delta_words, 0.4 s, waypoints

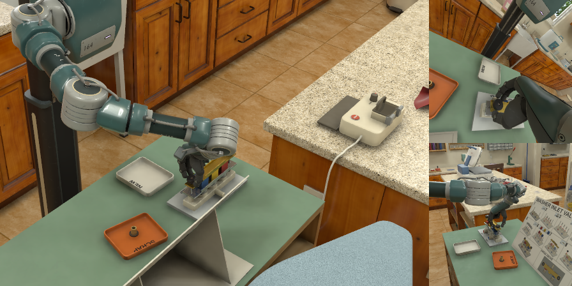R 1 1082 1310, 0 100 1, -52 -1 86, 29, tips 15 25 124, 24 69 125, 7 69 126, -10 40 66, -22 39 59. Base. Camera 2045, 3 59 80, 100 -5 0

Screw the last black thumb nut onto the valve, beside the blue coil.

R right 1 down 1 near 2 ccw 36 close 23t500508501i500491501m500495500r500501500l500500500 B500500500
